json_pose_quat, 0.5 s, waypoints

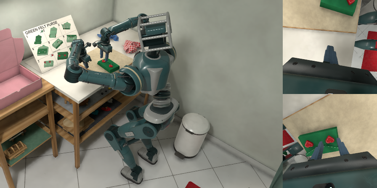R 446 -51 72, 1 0 -100, 99 -15 1, 44. L 438 146 98, -5 -33 -94, -99 15 0, 0. Base. Camera -572 1257 1154, 34 -69 -64, -82 -55 14
{"right": {"position": [0.446, -0.051, 0.072], "rotation": [0.003, 0.760, 0.650, 0.004], "gripper": 0.044}, "left": {"position": [0.438, 0.146, 0.098], "rotation": [0.129, 0.644, -0.746, 0.111], "gripper": 0.000}, "base": [0.000, 0.000, 0.000]}

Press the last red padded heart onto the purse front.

{"right": {"position": [0.442, -0.082, 0.135], "rotation": [0.004, 0.760, 0.650, 0.004]}}
